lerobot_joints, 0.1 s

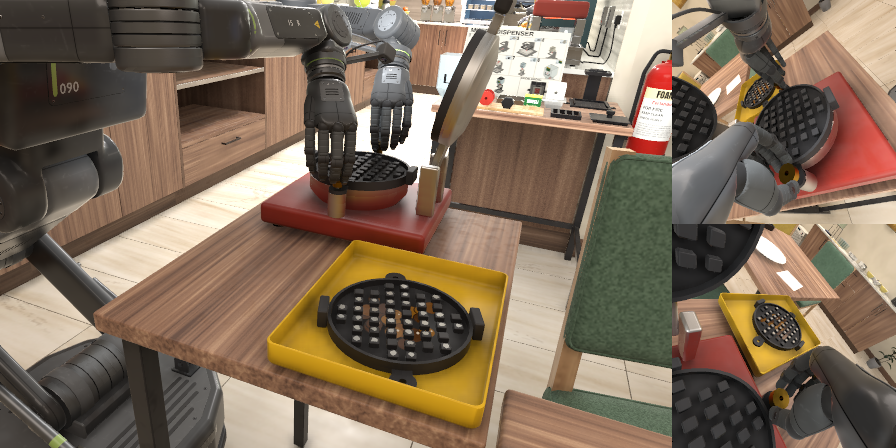R joints 103 -11 -93 69 68 -114 132, 519 74 868, 1 1 -100, 53 -85 0, 20, tips 15 29 125, 21 65 126, 4 63 125, -12 59 121, -28 61 109. L joints 104 62 -95 90 121 -65 -55, 519 283 868, 1 0 -100, -26 97 0, 19, tips 17 -30 124, 21 -66 125, 4 -64 125, -12 -60 122, -27 -62 109. Torso joints 185. Base. Camera 784 -612 1116, -33 85 -42, 92 38 5
{"right_j1.pos": 102.7, "right_j2.pos": -10.6, "right_j3.pos": -93.1, "right_j4.pos": 69.1, "right_j5.pos": 67.9, "right_j6.pos": -113.8, "right_j7.pos": 132.5, "right_grip.pos": 21, "right_thumb_x.pos": 14.7, "right_thumb_y.pos": 29.3, "right_thumb_z.pos": 124.6, "right_index_x.pos": 20.7, "right_index_y.pos": 65.2, "right_index_z.pos": 125.6, "right_middle_x.pos": 3.7, "right_middle_y.pos": 63.3, "right_middle_z.pos": 124.9, "right_ring_x.pos": -12.2, "right_ring_y.pos": 59.5, "right_ring_z.pos": 121.5, "right_little_x.pos": -27.6, "right_little_y.pos": 60.9, "right_little_z.pos": 109.2, "left_j1.pos": 104.1, "left_j2.pos": 62.3, "left_j3.pos": -95.3, "left_j4.pos": 89.5, "left_j5.pos": 121.3, "left_j6.pos": -65.1, "left_j7.pos": -54.9, "left_grip.pos": 20, "left_thumb_x.pos": 16.6, "left_thumb_y.pos": -30.5, "left_thumb_z.pos": 124.0, "left_index_x.pos": 21.1, "left_index_y.pos": -66.0, "left_index_z.pos": 125.2, "left_middle_x.pos": 4.0, "left_middle_y.pos": -63.7, "left_middle_z.pos": 124.7, "left_ring_x.pos": -12.5, "left_ring_y.pos": -60.0, "left_ring_z.pos": 121.9, "left_little_x.pos": -27.2, "left_little_y.pos": -61.7, "left_little_z.pos": 109.3, "t1.pos": 185.3, "forward.pos": 0.0, "left.pos": 0.0, "turn_left.pos": 0.0}

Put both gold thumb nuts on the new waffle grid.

{"right_j1.pos": 102.7, "right_j2.pos": -10.2, "right_j3.pos": -93.1, "right_j4.pos": 69.7, "right_j5.pos": 67.7, "right_j6.pos": -113.6, "right_j7.pos": 131.1, "right_grip.pos": 22, "right_thumb_x.pos": 15.1, "right_thumb_y.pos": 29.5, "right_thumb_z.pos": 124.2, "right_index_x.pos": 20.7, "right_index_y.pos": 67.1, "right_index_z.pos": 125.6, "right_middle_x.pos": 3.7, "right_middle_y.pos": 65.3, "right_middle_z.pos": 124.9, "right_ring_x.pos": -12.2, "right_ring_y.pos": 61.5, "right_ring_z.pos": 121.5, "right_little_x.pos": -27.6, "right_little_y.pos": 62.8, "right_little_z.pos": 109.2, "left_j1.pos": 104.0, "left_j2.pos": 62.6, "left_j3.pos": -95.2, "left_j4.pos": 90.4, "left_j5.pos": 120.5, "left_j6.pos": -64.2, "left_j7.pos": -52.9, "left_grip.pos": 22, "left_thumb_x.pos": 16.0, "left_thumb_y.pos": -30.3, "left_thumb_z.pos": 123.7, "left_index_x.pos": 21.2, "left_index_y.pos": -66.5, "left_index_z.pos": 125.1, "left_middle_x.pos": 3.8, "left_middle_y.pos": -64.5, "left_middle_z.pos": 124.7, "left_ring_x.pos": -12.5, "left_ring_y.pos": -62.0, "left_ring_z.pos": 121.9, "left_little_x.pos": -27.2, "left_little_y.pos": -63.7, "left_little_z.pos": 109.3, "t1.pos": 185.1, "forward.pos": 0.0, "left.pos": -0.1, "turn_left.pos": 0.0}
